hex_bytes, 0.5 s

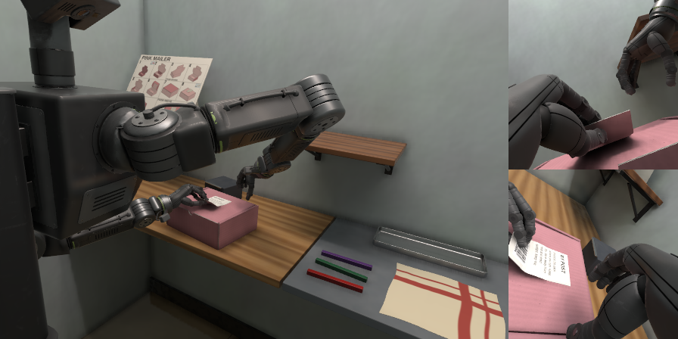R -8 375 985, -19 97 17, -44 -24 87, 52, tips 13 7 104, 18 72 106, 3 72 105, -10 72 102, -23 74 92. L -135 416 984, 81 44 39, -24 85 -47, 0, tips 13 -35 103, 17 -43 105, 3 -44 104, -11 -45 102, -23 -41 92. Base. Camera 528, 2 29 96, 100 -7 0

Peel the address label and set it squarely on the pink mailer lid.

80080080080080080059880080080080080080080080080080080080080080080080480C805800800800FFF800800800800800800800800800800800800800800800800800800
